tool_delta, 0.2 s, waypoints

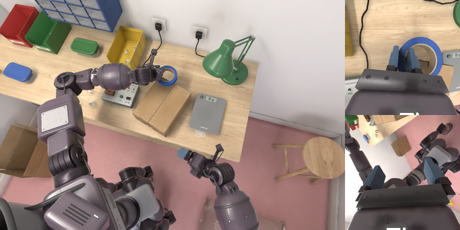R 20 847 93, -64 67 37, 53 74 -42, 94. L -117 934 572, 35 73 59, 86 0 -51, 20. Camera 1090, -5 95 32, 100 5 0

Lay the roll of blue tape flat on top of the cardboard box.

R500500500500500500500 L472517473493500506480
